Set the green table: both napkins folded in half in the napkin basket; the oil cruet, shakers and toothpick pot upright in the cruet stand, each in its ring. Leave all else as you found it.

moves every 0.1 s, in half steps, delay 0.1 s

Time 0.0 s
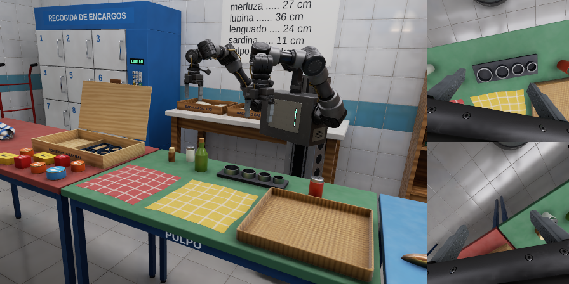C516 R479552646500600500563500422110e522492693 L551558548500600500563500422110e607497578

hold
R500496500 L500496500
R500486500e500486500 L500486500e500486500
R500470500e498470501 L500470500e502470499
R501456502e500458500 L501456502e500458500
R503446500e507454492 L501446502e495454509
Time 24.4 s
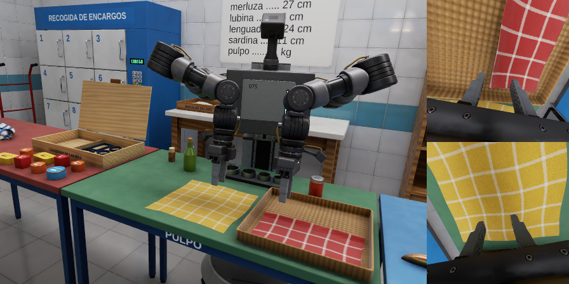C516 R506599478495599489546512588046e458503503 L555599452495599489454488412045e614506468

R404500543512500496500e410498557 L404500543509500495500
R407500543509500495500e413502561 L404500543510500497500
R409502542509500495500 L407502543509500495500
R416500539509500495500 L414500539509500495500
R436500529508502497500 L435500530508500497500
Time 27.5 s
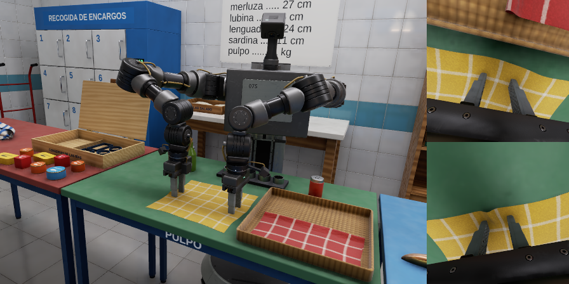C516 R476617490500600500547500588031e432517519 L525617465500600500453500412040e580522478

R496506505503500500490 L506506498502500499490
R497506502502500499490 L503506500502500499490
R498506501500500500490 L503506500502498499490
R500506503501500502492 L504506502502498499490
R497506502501500502493 L504506502502500499490
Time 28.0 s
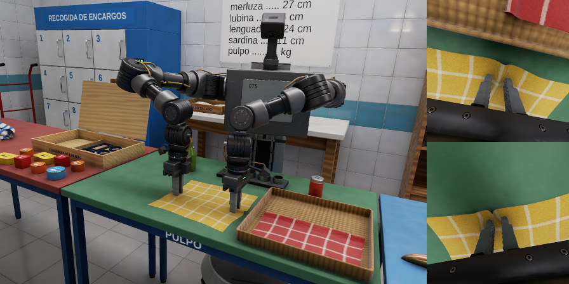C516 R476617491500600500546500589009e432517519 L525617465500600500454500411014e580522477

L503506500502500499493
R497506502 L502506499502500499493
hold
L504506499
hold
hold
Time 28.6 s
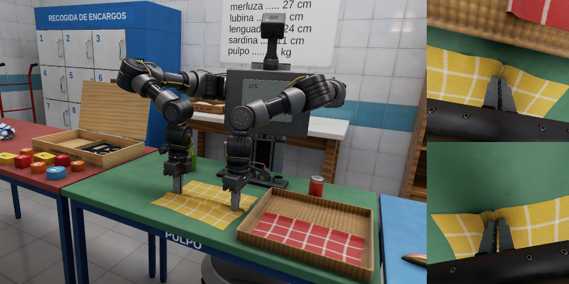C516 R476617491500600500546500589006e432517519 L525617465500600501453500412003e580522477

R497506502502500499512
R497504502
R498500501
R498494501
R500484497
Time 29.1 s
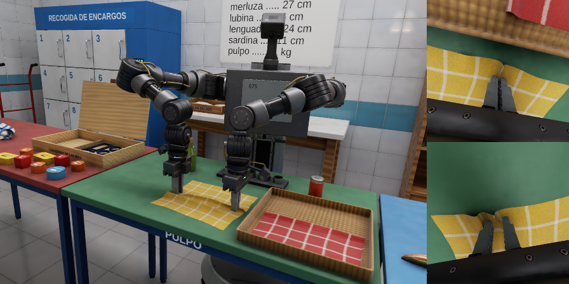C516 R476617491501600500546499589018e432517519 L525617465500600501453501412003e580522477

R497474490 L504506499499500498495
R488472471
R478476451
R467492434e516488488
R464508427e518502481
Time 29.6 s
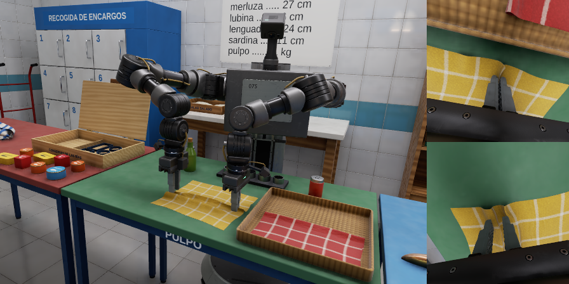C516 R472611482501600501546499589018e433513519 L525617465500600500453500412002e580522477

R471520442e517516479
R482528463e512520483
R491526485
R497520492
R499512496
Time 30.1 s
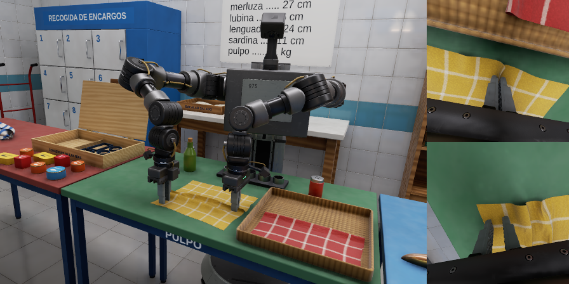C516 R467617473501600501546499589018e435517515 L525617465500600500453500412002e580522477

R498506494
R493506485
R490506477
R486506473
R484506469
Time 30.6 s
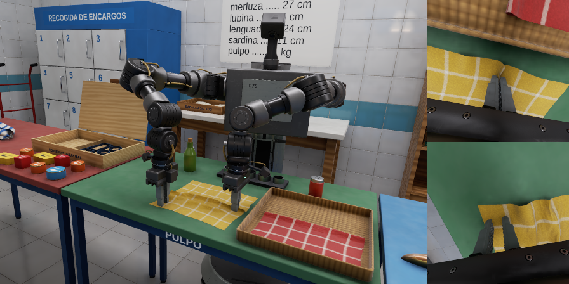C516 R466617470501600501546499589017e437517514 L525617465500600500453500412002e580522477

R484506472
R487504477
R491498485
R497490492500500500513
R505478509
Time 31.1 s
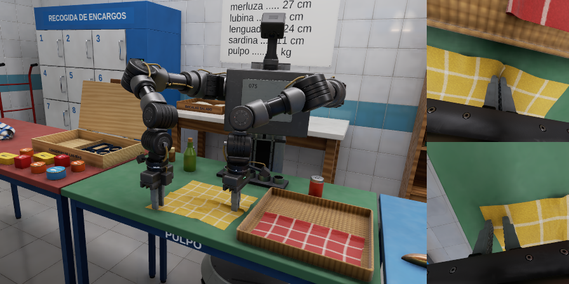C516 R463616465501600501546499589018e438517513 L525617465500600500453500412002e580522477

R515470526498500501526
R527476552
R540486575501500502507e478484524
R544494587e480486523
R545498584e483494518
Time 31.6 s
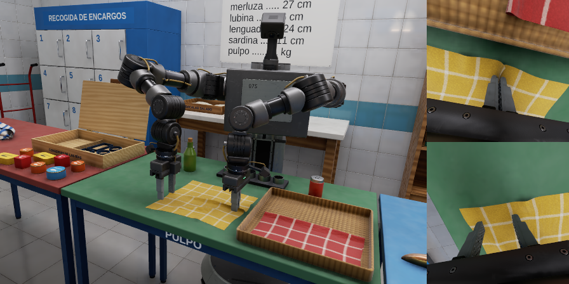C516 R471611480500600500546500589050e433513518 L525617465500600500453500412002e580522477

R536500566e485498514
R523500543e495498506
R511500521
R505500506502500499500
hold
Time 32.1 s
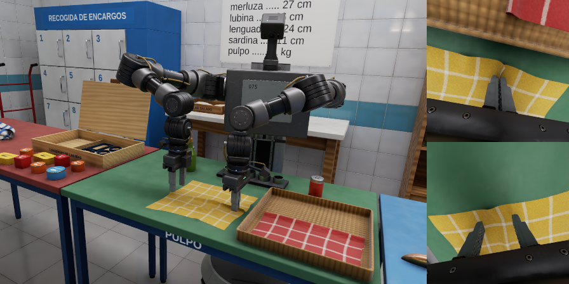C516 R476611490500600500546500589050e432512520 L525617465500600500453500412002e580522477

hold
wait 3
R502502499
hold
hold
hold
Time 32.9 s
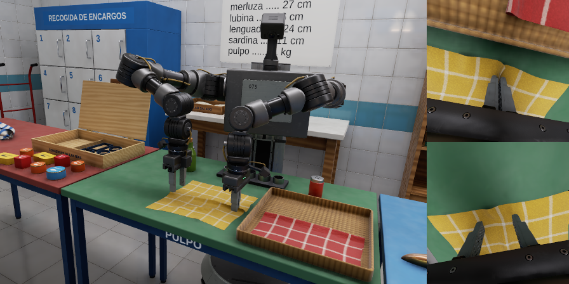C516 R476611490500600501546499589050e432513520 L525617465500600500453500412002e580522477

R503504500
R502510503
R504518505
R504522505
R504522505
R502518503
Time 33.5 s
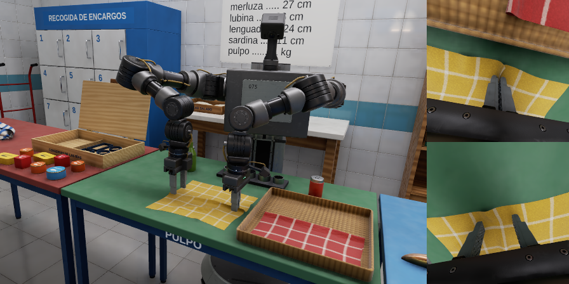C516 R477615491500600501546499589050e432516519 L525617465500600500453500412002e580522477

R500512500
R500508500
R500504500
hold
hold
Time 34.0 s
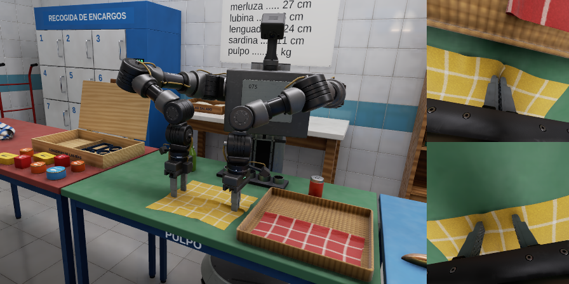C516 R477617492500600500546500589050e432517519 L525617465500600500453500412002e580522477

R500506500
R500506500500500500490
R498506501500500500490
R498508501502500499490
R497508500500500500490
R496508501500500500490
R497508502500500500490
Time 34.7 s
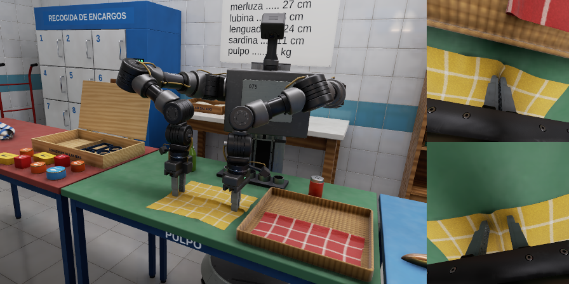C516 R477617492500600500546500589032e432517519 L525617465500600500453500412002e580522477

R494508502500500500490
R496508501501500502490
R497508500501500502490
R499508498500500500493
R497506500500500500493
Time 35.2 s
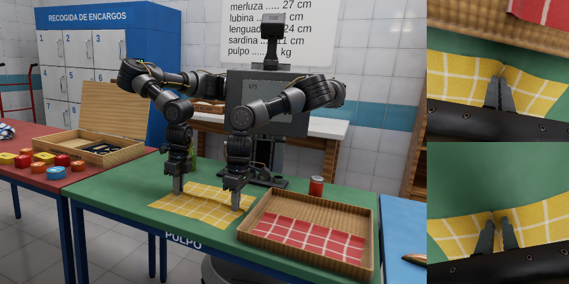C516 R477617492500600500546500589009e432517519 L525617465500600500453500412002e580522477

R498508501502500499495
hold
hold
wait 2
R501496504 L503496498
R501482504500502500500 L502482499
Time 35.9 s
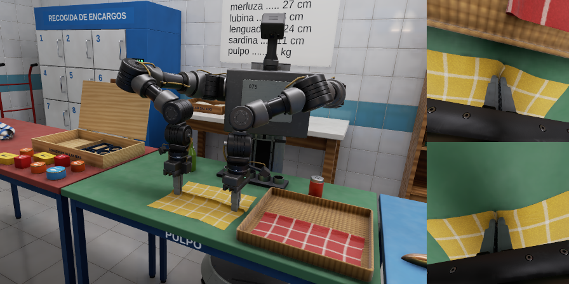C516 R476617492500600500546500589002e431517519 L526617465500600500453500412002e580522477

R500454500 L500454500500502500500
R500428500500502500500e501446514 L501428502
R500410500e502432519 L502408503
R500400500 L502400503
R502396499500498500500 L501396502500498500500
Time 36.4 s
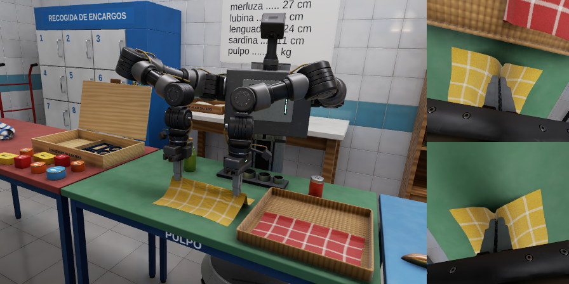C516 R476598492500600500548500588002e431504524 L526598465500600500452500412002e583509478

R502396499 L501396502e509422521
R510404497501498502500e517430522 L511402501e514416525
R526416498e534424512 L528416501502498499500e528428516
R555440496e547438492 L555442496e555448496
R578466493e555460470 L578466493e576454487
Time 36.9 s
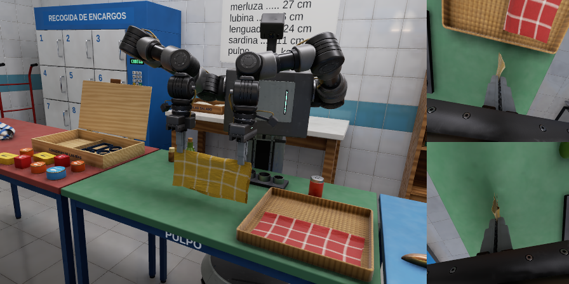C516 R482575491500600500547500589002e437486528 L531575465500600500454500411002e590491481

R595486490e565476453 L595486493e592462482
R602494492e573484447 L604496494e600476479
R606498494e577490446 L606500494500500500500e603488479
R606500494e582492449 L606498494e602490485
R606500494e585492453 L606498494e600492492
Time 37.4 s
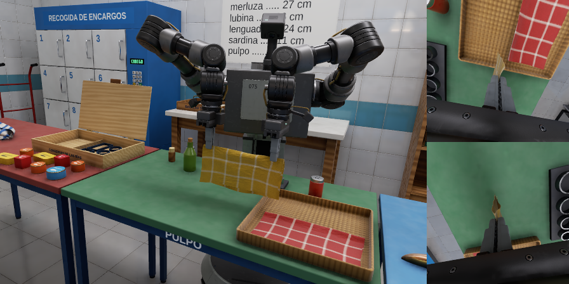C516 R508573489499600500546500589002e457481515 L558573464500600500454500411002e616484477

R609500494e588494457 L608498493e599494497
R608498493e592496462 L608498493e598496503
R606498494e593498467 L608498493e600496509
R606496494e592500472 L606496494
R606496494e594502478 L606496494
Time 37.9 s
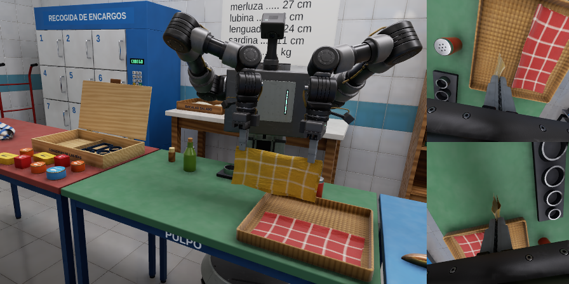C516 R537572487499600500546500589002e481480505 L586572462500600500454500411002e643483478

R606498494e596502484 L606496494
R605498495e595504490 L604496494
R601498493e594504494 L601498493
R592496495 L592498495
R568498496 L569498498
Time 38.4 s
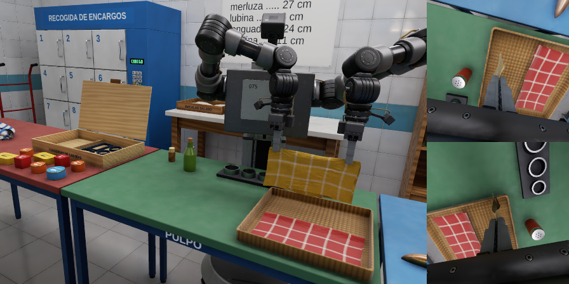C516 R564572486499600500546500589002e507481503 L613572460499600500454500411002e667485485

R544498499499498498500 L544498499
R519500498 L519498498
hold
R497500500
hold
